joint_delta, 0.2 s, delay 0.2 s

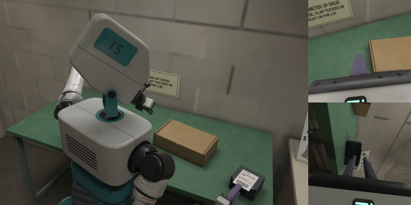R joints -31 -3 37 122 -81 31 -172, 412 -415 71, 100 -3 1, -1 0 100, 29. L joints 128 36 -125 125 -116 68 103, 522 172 179, 67 9 -74, 14 -99 0, 0. Torso joints 334. Camera -457 -604 901, 70 54 -47, 63 -77 5

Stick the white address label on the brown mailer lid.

R518517486489475484523497
